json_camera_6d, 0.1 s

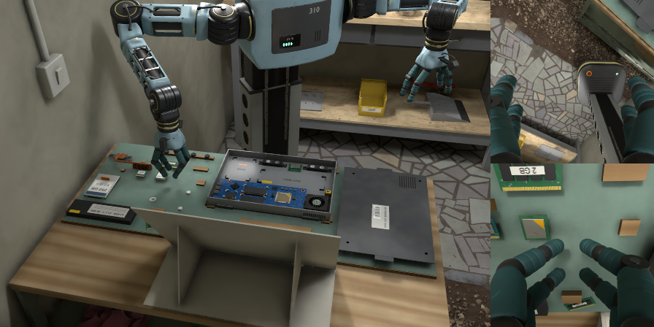R -211 19 1405, 0 86 50, 97 11 -20, 15, tips 19 -16 131, 19 16 131, -19 16 131, -19 -16 131. L 529 -214 1424, 3 80 60, -93 24 -27, 112, tips 19 66 131, 19 -66 131, -19 -66 131, -19 66 131. Base. Camera 925, -3 -80 -60
{"right": {"position": [-0.211, 0.019, 1.405], "rotation": [0.234, -0.492, 0.839, 0.972, 0.115, -0.204], "gripper": 0.015, "thumb": [0.019, -0.016, 0.131], "index": [0.019, 0.016, 0.131], "middle": [-0.019, 0.016, 0.131], "ring": [-0.019, -0.016, 0.131]}, "left": {"position": [0.529, -0.214, 1.424], "rotation": [0.365, 0.554, -0.748, -0.931, 0.245, -0.272], "gripper": 0.112, "thumb": [0.019, 0.066, 0.131], "index": [0.019, -0.066, 0.131], "middle": [-0.019, -0.066, 0.131], "ring": [-0.019, 0.066, 0.131]}, "base": [0.000, 0.000, 0.000]}

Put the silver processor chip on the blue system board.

{"right": {"position": [-0.251, 0.017, 1.420], "rotation": [0.238, -0.476, 0.847, 0.971, 0.121, -0.204], "gripper": 0.016, "thumb": [0.019, -0.016, 0.131], "index": [0.019, 0.016, 0.131], "middle": [-0.019, 0.016, 0.131], "ring": [-0.019, -0.017, 0.131]}, "left": {"position": [0.529, -0.214, 1.424], "rotation": [0.364, 0.553, -0.749, -0.931, 0.244, -0.272], "gripper": 0.112, "thumb": [0.019, 0.066, 0.131], "index": [0.019, -0.066, 0.131], "middle": [-0.019, -0.066, 0.131], "ring": [-0.019, 0.066, 0.131]}, "base": [0.000, 0.000, 0.000]}
